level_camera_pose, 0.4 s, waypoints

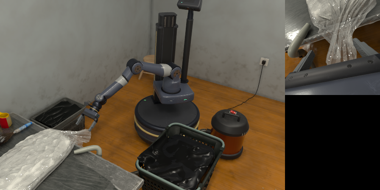R -386 1140 1460, -47 57 -67, -82 0 57, 110. Camera 1229, 1 52 86, 100 -2 0
R404785615453557433418500557110

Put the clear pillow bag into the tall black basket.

R393809607451557434420500559110
